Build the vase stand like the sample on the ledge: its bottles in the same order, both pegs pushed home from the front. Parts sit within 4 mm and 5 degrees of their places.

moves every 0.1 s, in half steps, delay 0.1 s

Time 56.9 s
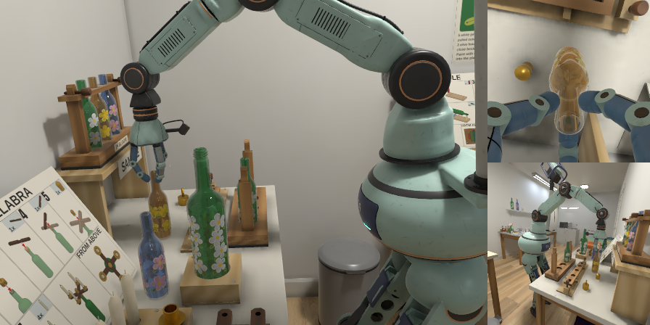C518 R436581492499600500463500407018t500483646i515509646m485508646e510476478

Rm519490489
Rt500514493i481490489
hold
hold
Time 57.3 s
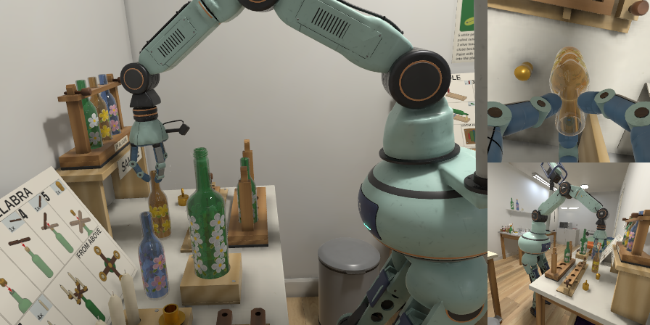C518 R436581492499600500463500407017t500484646i515509646m485508646e510476478

R500488500
R501474502
R512456505
R529442510
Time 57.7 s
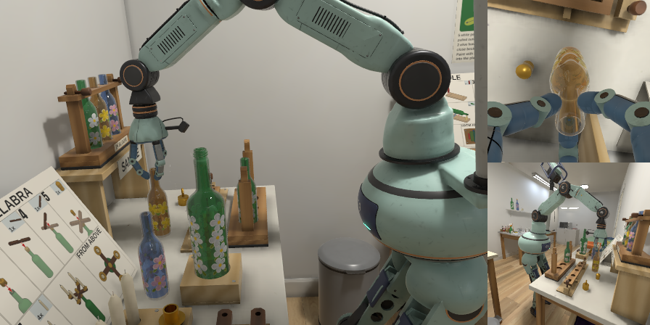C518 R436578493499600500463500407017t500484646i515509646m485508646e512473478

R554442521
R577454530499500498500
R588468534
R591478534
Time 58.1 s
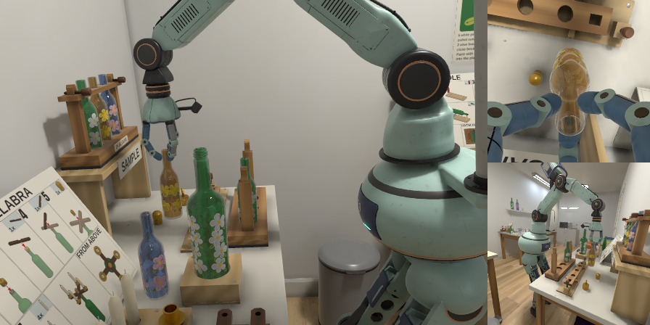C518 R450566498499600500463499407017t500484646i515509646m485508646e524459479

R593484534
R594486531
R595488530
R596490527
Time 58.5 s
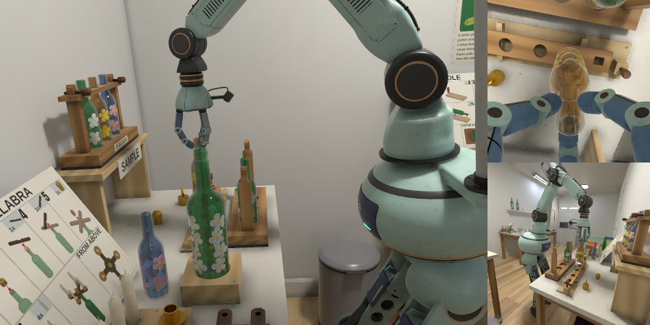C518 R470563505499600500463499407017t500484646i515509646m485508646e538449480

R597494523
R592502520
R571520516
R549534512
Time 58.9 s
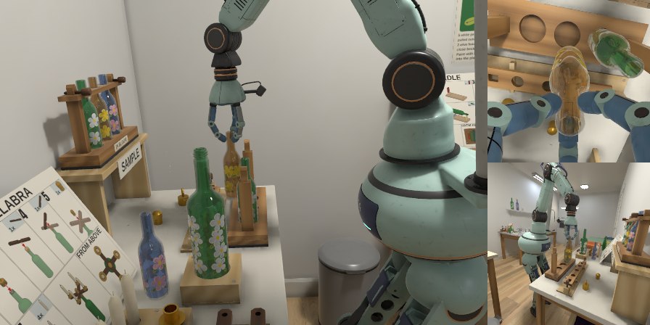C518 R491564510499600500463499407017t500484646i515509646m485508646e548443480

R522534505
R508524501502500499500
R503512500
R500504500
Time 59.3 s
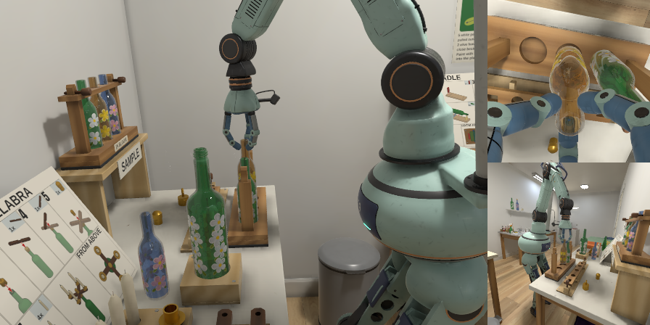C518 R495570511500600500463500407017t500484646i515509646m485508646e546444481

hold
hold
hold
R500502500
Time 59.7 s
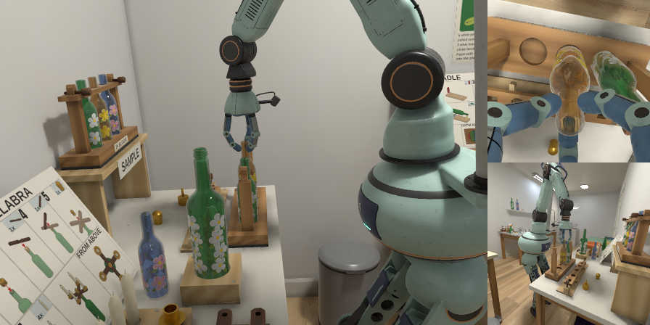C518 R495570511500600500463500407017t500484646i515509646m485508646e546444481

R500508500m520491489
R500512500
R500510500
R500508500
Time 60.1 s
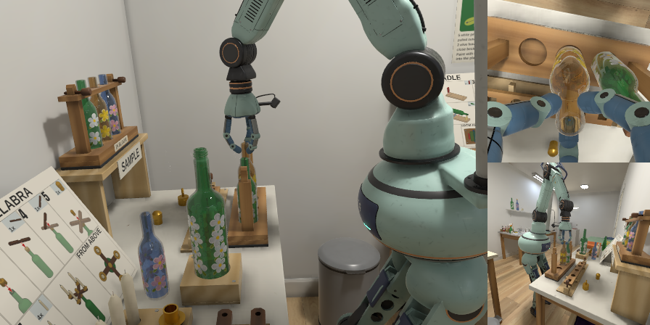C518 R495572511500600500463500407017t500484646i515508646m486509646e545445482

R500508500
R500508500
R500508500
R500508500
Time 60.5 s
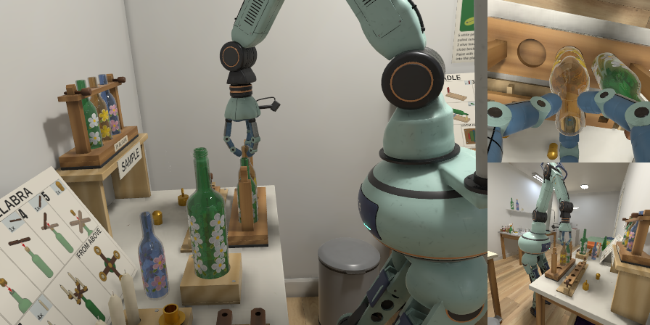C518 R495574511500600500463500407017t500484646i516508646m486509646e544446483

R500508500
R500510500i480491489m518489489
R500508500
R500506500
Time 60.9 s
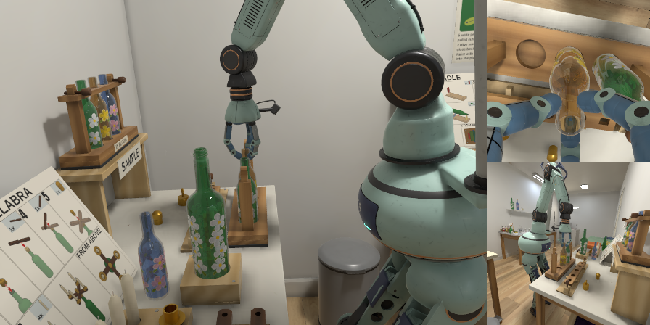C518 R495577511500600500463500407017t500484646i516508646m487509646e542447483

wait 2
Rt500510495i485494493m512492493
Rt500503498i495498498m504497498
Rt500499500i501501500m499501500
Rt500497500i503502500m497502500
Rt500494500i504503500m495503500
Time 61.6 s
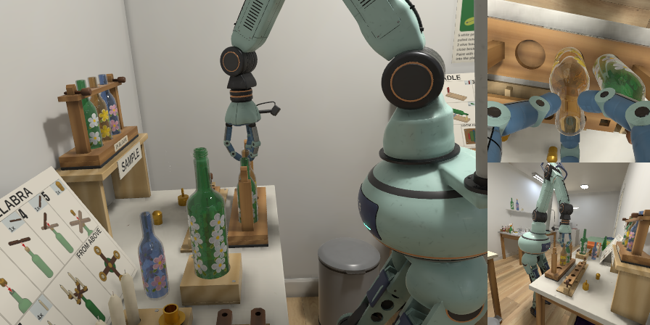C518 R495577511500600500463500407020t500483646i517509646m485510646e542447483

Rt500491500i506504500m493503500
Rt500493501i504503501
hold
hold
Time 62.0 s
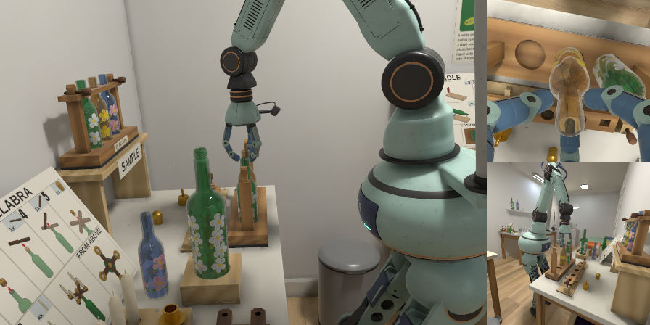C518 R495577511500600500463500407035t500474646i522512646m479513646e542447483

hold
R500488500
R499474498
R497454497
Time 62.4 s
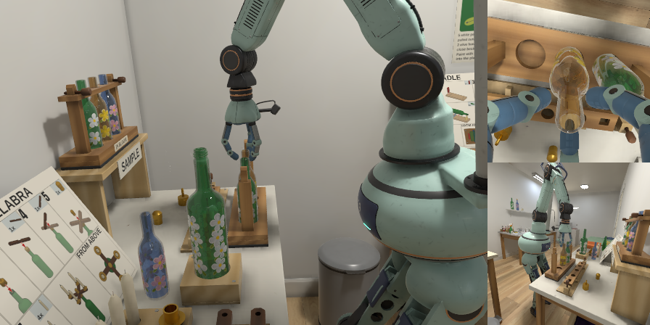C518 R495574511500600500463500407036t500474647i523513647m478514646e544446482

R495440491
R482442468500504500500
R467452442500506500500
R457470424500510500500
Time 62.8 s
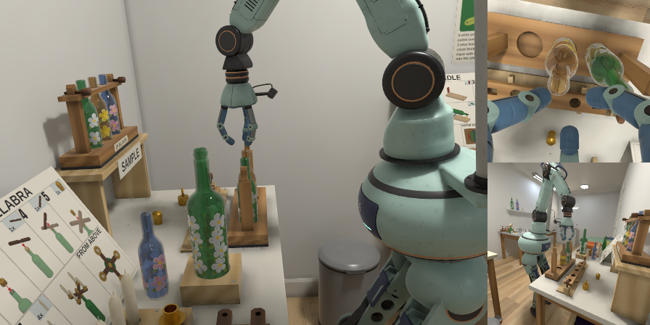C518 R491562504499600501461500408036t500474647i523513647m478514646e550442477

R452484415500514500500
R451494410500518500500
R450498409498518501500
R450502409498518501500
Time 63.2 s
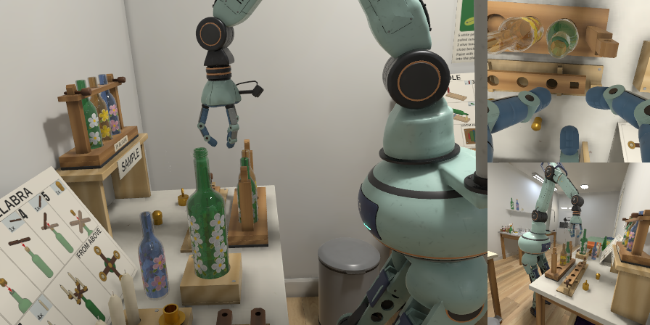C518 R481560484499600501450501414036t500474647i523513647m478514646e547443471

R450504409498520501500
R449504410498520501500
R447504411497518500500m499500501
R447506411498518501500
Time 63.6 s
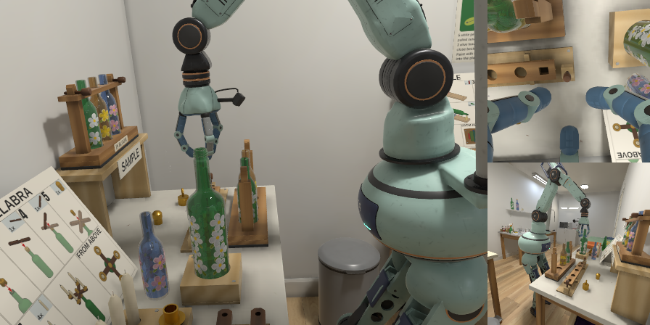C518 R469560464499600501437500422036t500474647i523513647m478514646e539447465

R447506414500518500500
R445506413498518501500
R444508414498518501500
R442514415498516501500
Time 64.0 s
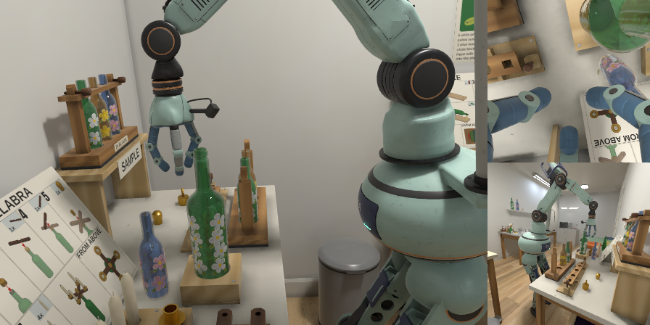C518 R457562445500600501427501432037t500474647i523513647m477514647e530454457

R443520420498514501500
R452532430498510501500
R465542449498506501500
R481540471
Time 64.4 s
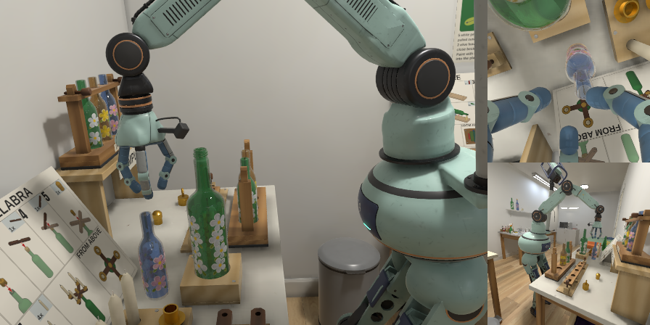C518 R447568430500600501422500438037t500474647i523513647m477514647e520464449

R494530489
R500516500
hold
hold
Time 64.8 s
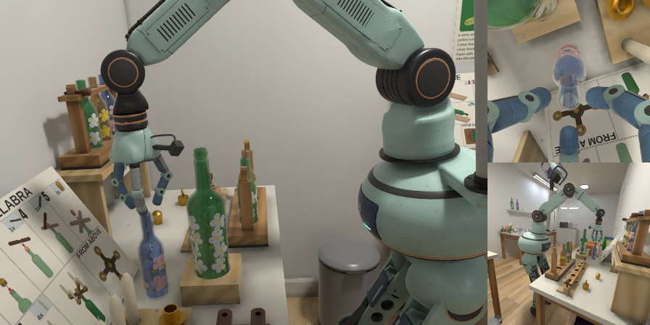C518 R446573428499600500422500438037t500474647i523513647m477514647e518467448

hold
R500508500
R500516500
R500526500
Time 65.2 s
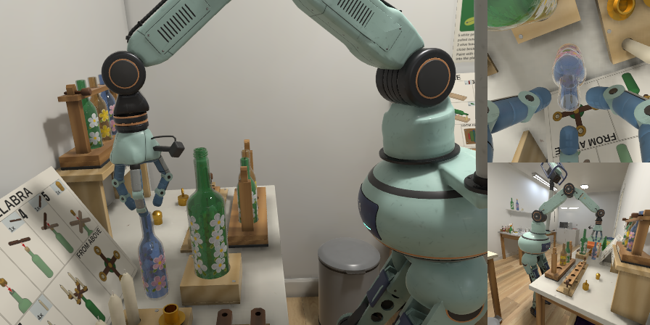C518 R446574428499600500422499438037t500474647i523513647m477514647e518467448

R500534500
R500530500
R498518501
R500508500
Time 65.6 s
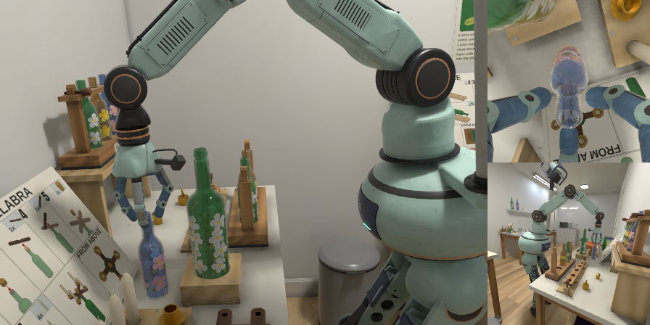C518 R445580428499600500422500438037t500474647i523513647m477514647e515470448

hold
Rt500506500i494497500m506496500
Rt500504500i497499499m503498499
Rt500507497i491495496m509494496
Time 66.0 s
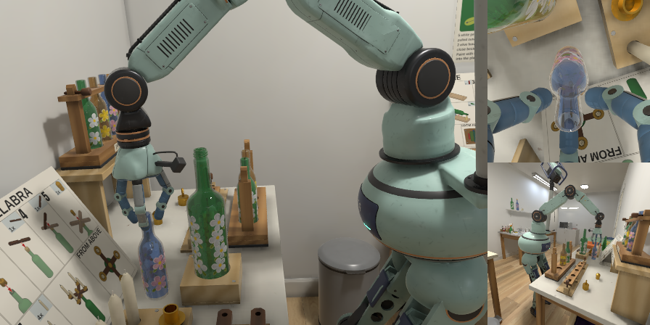C518 R446580428499600500422500438029t500478647i520511647m480512647e515470448

Rt500505500i495497500m505497500
Ri498498501m503498501
Ri503502502m499501502
Rt500501499i497498498m503498498
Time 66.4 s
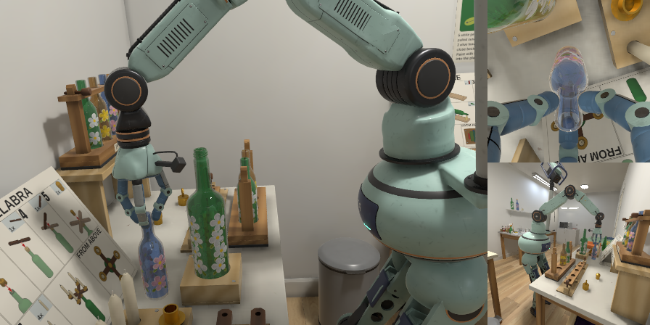C518 R446580428499600500422499438021t500482647i517509647m484509647e515470448

Rt500506497i490494495m510495495
Rt500510495i485492492m514492492
Ri487493493
Rt500510495
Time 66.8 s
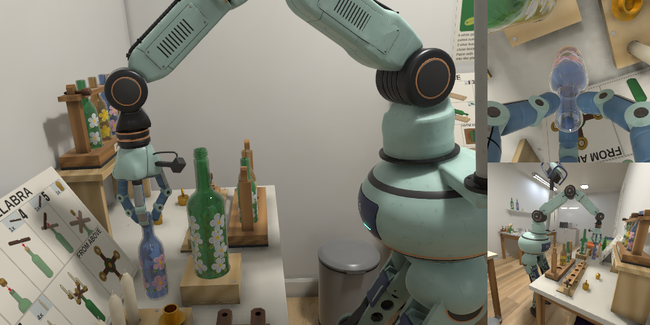C518 R446581428499600500422500438017t500483646i515508645m486508645e515470448

Rt500510495i487493493m513493493
Rm513492493
Rt500510495i486492493
Rt500511495m514492492
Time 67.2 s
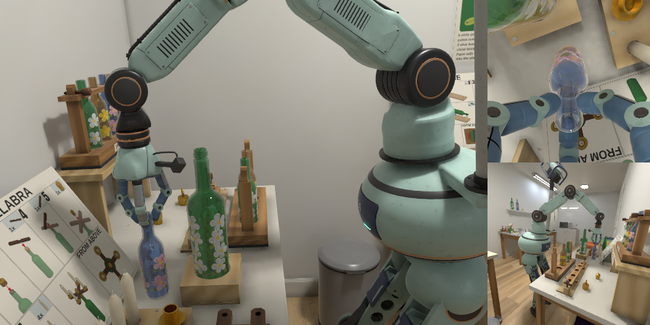C518 R446581428499600500422500438017t500483645i515508645m486508645e515470448

R500498500i485492492m514491492
R500486500m515491492
R500470503t500512494i484491491
R500448516m515491491
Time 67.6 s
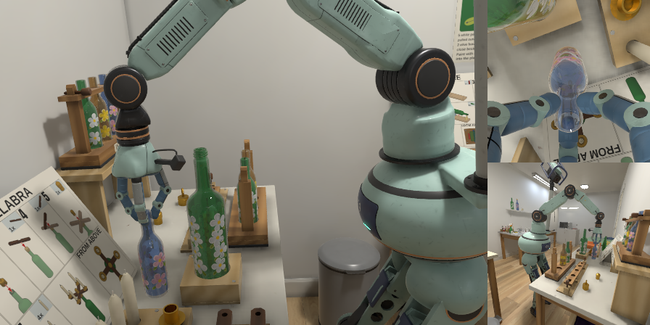C518 R445578428499600500422499438017t500483645i514508645m486508646e516469448

R498426533m516491491
R498424557t500514493i482490489m518490489
R497430578500500500500
R496440592
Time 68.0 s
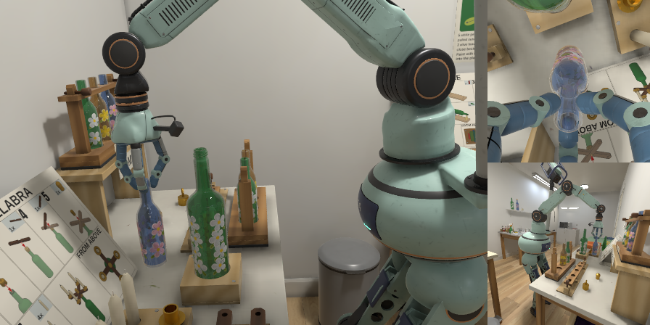C518 R445562440499600500422499438017t500483645i514508645m486508645e522461454

R495448598
R495456598500498500500
R496460602
R498464603500496500500
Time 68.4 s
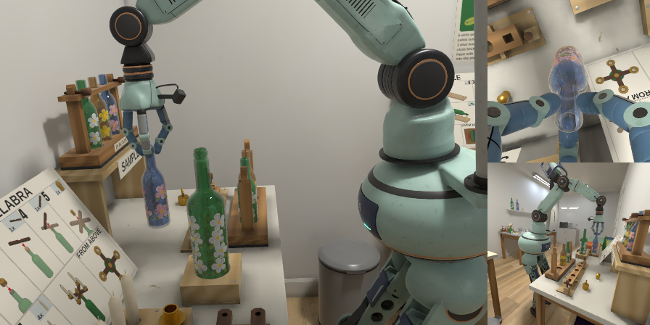C518 R444552462498600500422499437017t500484645i514508645m486508645e525457464

R497468606502494499500
R499470605502492499500
R505474603500492500500m517489489
R513476603501494502500
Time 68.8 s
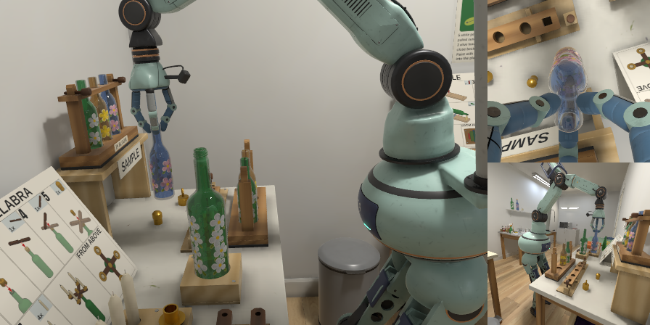C518 R445545485499600499426499433017t500483645i514508645m486508645e527456473

R525478604500494500500
R536484600500494500500
R547490594502494499500
R562498584502492499500
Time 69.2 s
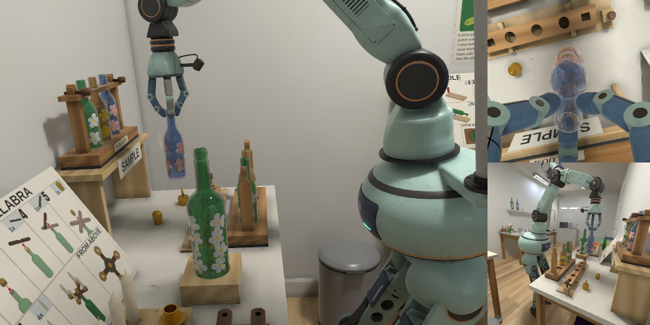C518 R452542507499600499429499429017t500483645i514508645m486507645e531454481

R574506574500492500500
R588516559500494500500
R597522544502496499500
R598530533
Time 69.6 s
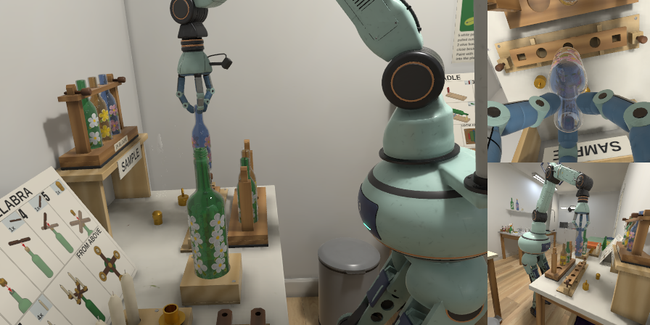C518 R471545521499600499433498426017t500483645i514508645m486507645e541448484

R595540530502498499500
R590552527
R580562524500500500500i483489489m517490490
R558570517
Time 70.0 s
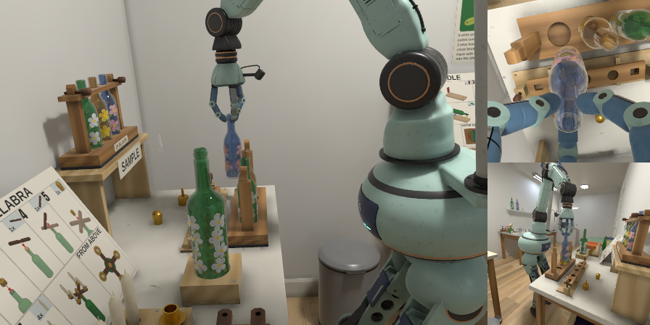C518 R491557527498600499433498425017t500483645i514508645m486507645e548444485

R537572511
R517556504
R504534502
R500516500
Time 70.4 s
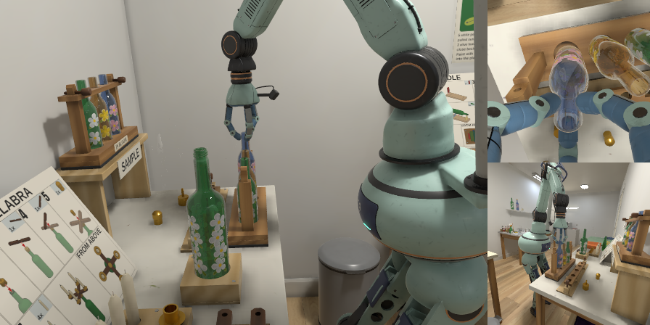C518 R496569528499600499433499425017t500483645i514507645m486508645e545447489

R500502500
hold
hold
R500500500
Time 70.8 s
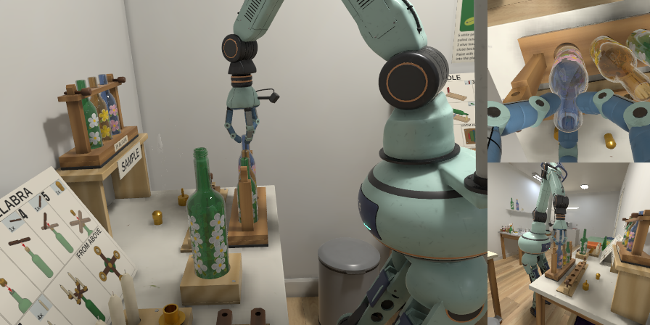C518 R496570528499600499433499426017t500483645i514507645m486508645e545447489

R500504500502500499500
R503508500
R504508502
R503508500m516489490
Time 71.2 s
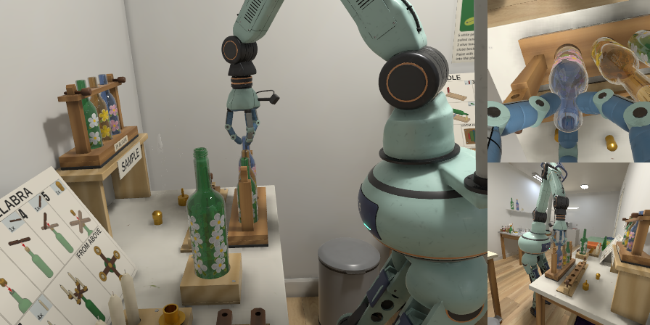C518 R496571529499600500433500426017t500483645i514507645m486508645e544448490

R502508499
R500508500
R500508500
R500508500
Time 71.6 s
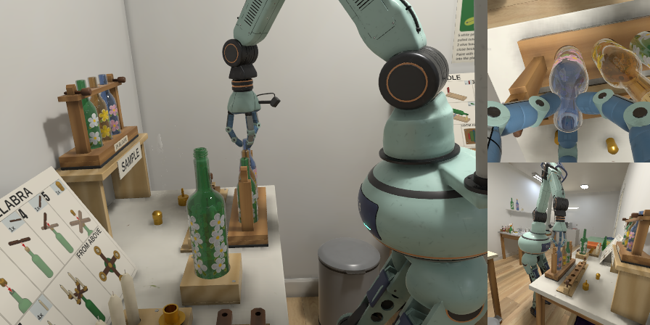C518 R496573529499600500433500426017t500483646i514507645m485507645e543448490

R500508500
R500510500
R500510500
R500508500
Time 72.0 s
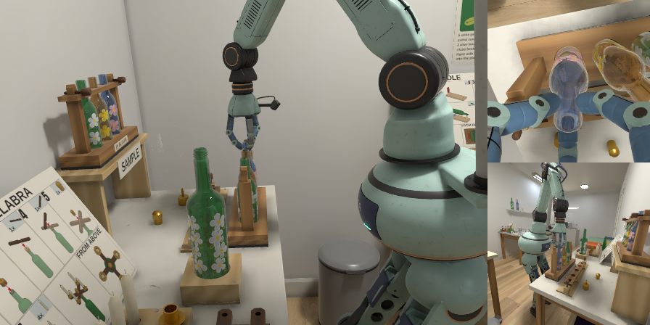C518 R496575529499600500433500425017t500483646i514507645m485507645e542449491

R502504499
R502502499
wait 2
Rt500510495i488492493m511492494
Rt500503499i496498499m503498499
Rt500499500i501501500m499501500
Rt500497500i503502500m497502500
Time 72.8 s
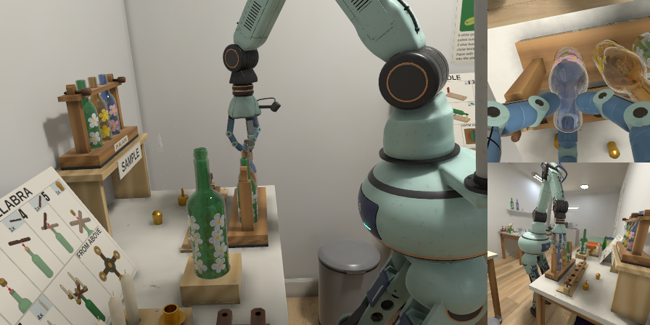C518 R496576528499600500433500425019t500482646i515508646m484508646e542450491

Rt500495500i505502500m495503500
Rt500492500i507504500m494504500
Rt500494501i505503501
Ri503503501m497502501
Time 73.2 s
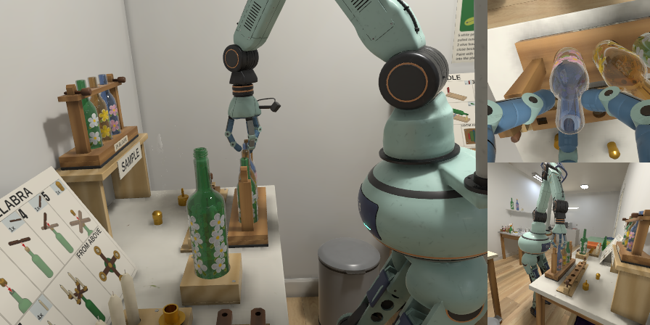C518 R496576528499600500433500425033t500475646i521511646m479512646e542450491

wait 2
R500498500
R500488500
R498472501t500499500i502501500m499501500
R497454503
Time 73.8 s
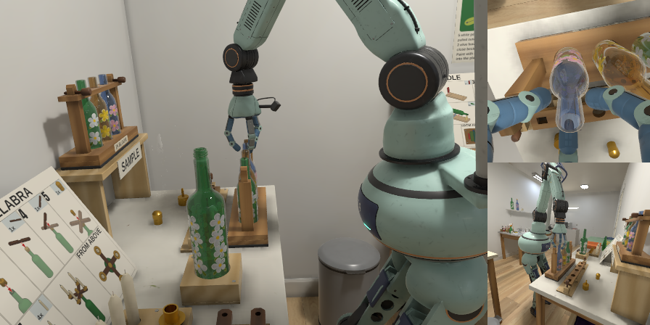C518 R496574528499600500433500426035t500474647i522513646m477513647e543448490

R490446503502504499500t500497500i503502500m497502500
R474466509502508499500
R455496514500514500500t500495500i504502500m496503500
R445526512500524500500
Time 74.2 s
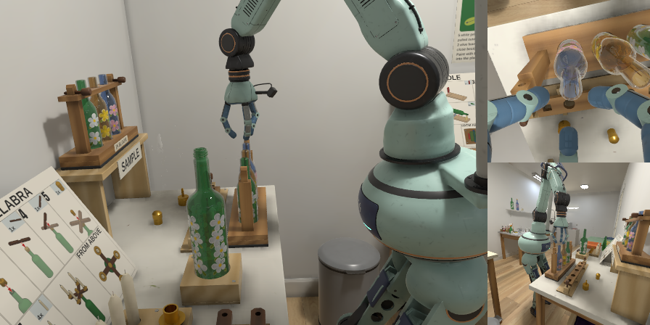C518 R492566530500600501430500429041t500471647i525515647m475514647e543448489

R441544507500534500500t500495500i505503500m496503500
R444552495500538500500t500496500m496502500
R448552484501538502500t500495500i505503500m495502500
R452552477501536502500t500496500m496502500
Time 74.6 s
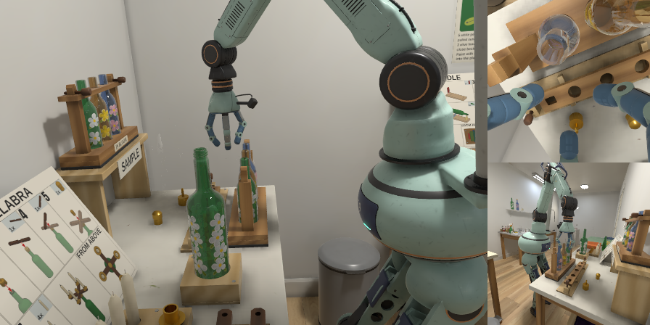C518 R480575530500600501414501449052t500466647i529517647m471517647e532457493

R453554472501536502500t500495500i505502500m495503500
R456556469501538502500t500496500i504502500
R459558469498538501500t500495500i505503500m496503500
R463562471498538501500t500496500m497502500
